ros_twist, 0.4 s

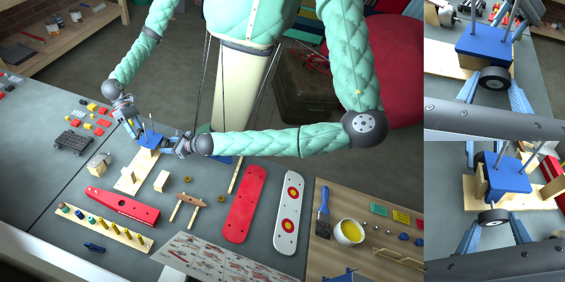R 549 -279 42, 37 67 -64, 86 0 50, 50. L 552 -142 36, 0 -87 -50, -100 0 0, 50. Base. Camera 1080 187 854, -60 -15 -78, -35 93 9

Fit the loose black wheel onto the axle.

right_twist: {linear: {x: 0.005, y: 0.024, z: 0.000}, angular: {x: 0.00, y: 0.02, z: 0.02}}
right_gripper: {position: 0.040}
left_twist: {linear: {x: 0.000, y: 0.000, z: 0.000}, angular: {x: 0.00, y: 0.00, z: 0.00}}
left_gripper: {position: 0.040}
cmd_vel: {linear: {x: 0.000, y: 0.000}, angular: {z: 0.000}}
